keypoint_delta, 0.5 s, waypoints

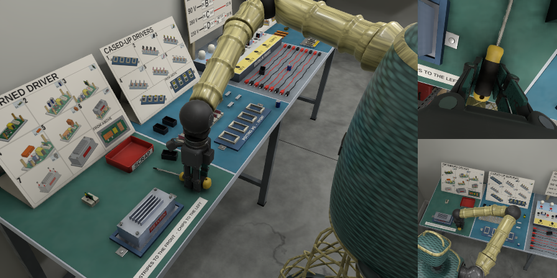R -20 704 683, 0 100 0, 45 0 89, 31. Base. Camera 726, 2 62 78, 100 -3 0

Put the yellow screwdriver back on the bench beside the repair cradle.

R501503500494500486507500512 B500500500
